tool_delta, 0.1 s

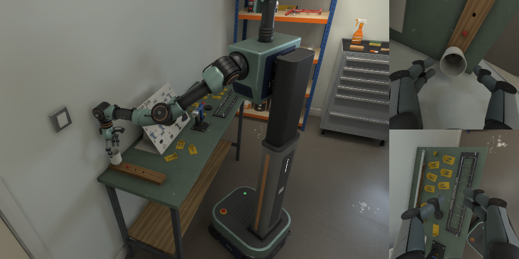R 283 717 1780, -20 86 46, 94 29 -15, 33, tips 0 -26 145, 12 25 147, -12 24 147. L -456 845 1065, 0 100 0, 0 0 -100, 74, tips 0 46 146, 12 -45 146, -12 -45 147. Base. Camera 979, -2 57 82, 100 3 0

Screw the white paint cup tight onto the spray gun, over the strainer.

R500500500500500500501t500500500i500500500m500500499 L500499522500500500501t500500500i500500501m500500500 B500500500
